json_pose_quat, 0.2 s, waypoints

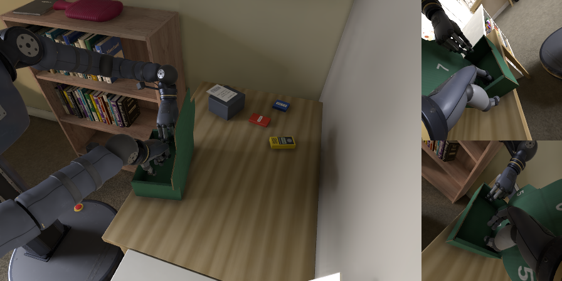R 507 118 883, 12 3 -99, -4 100 3, 24, tips 15 29 124, 24 69 125, 6 67 125, -10 40 66, -21 39 59. L 468 303 829, 11 -3 -99, -15 99 -5, 26, tips 15 -27 124, 24 -67 125, 6 -67 125, -10 -40 66, -21 -39 59. Base. Camera 802 -321 1505, -19 68 -71, 97 26 -1
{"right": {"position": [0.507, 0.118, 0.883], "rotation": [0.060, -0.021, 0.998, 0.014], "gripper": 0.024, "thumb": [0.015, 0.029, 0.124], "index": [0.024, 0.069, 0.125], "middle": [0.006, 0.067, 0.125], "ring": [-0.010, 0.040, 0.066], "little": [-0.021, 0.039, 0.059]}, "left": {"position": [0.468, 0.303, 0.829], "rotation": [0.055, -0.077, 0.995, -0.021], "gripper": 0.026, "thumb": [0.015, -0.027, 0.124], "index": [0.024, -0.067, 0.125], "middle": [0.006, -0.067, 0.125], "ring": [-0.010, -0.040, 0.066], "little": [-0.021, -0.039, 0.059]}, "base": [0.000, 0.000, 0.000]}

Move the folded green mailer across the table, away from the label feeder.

{"right": {"position": [0.498, 0.082, 0.881], "rotation": [0.052, -0.047, 0.997, 0.027], "gripper": 0.019, "thumb": [0.015, 0.026, 0.124], "index": [0.024, 0.067, 0.125], "middle": [0.006, 0.068, 0.125], "ring": [-0.010, 0.040, 0.067], "little": [-0.020, 0.039, 0.059]}, "left": {"position": [0.467, 0.303, 0.829], "rotation": [0.055, -0.073, 0.996, -0.021], "thumb": [0.015, -0.026, 0.124], "little": [-0.021, -0.039, 0.060]}}
